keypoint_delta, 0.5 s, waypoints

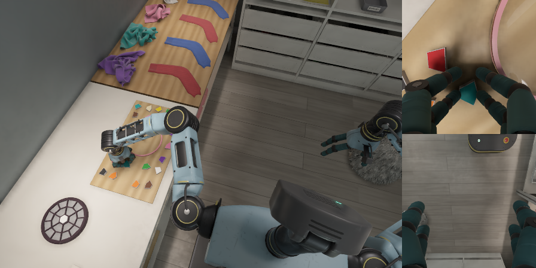R 505 700 337, 0 100 0, -96 0 28, 112, tips 19 -66 131, 19 66 131, -19 66 131, -19 -66 131. L -334 981 430, -5 99 9, 87 -1 49, 17, tips 19 16 131, 19 -17 131, -19 -19 132, -19 18 132. Base. Camera 1791, 2 86 50, 100 -2 0

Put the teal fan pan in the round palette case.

R500500500 L500501500485500492515500509t500493498i500510497m500511496r500489496 B500500500
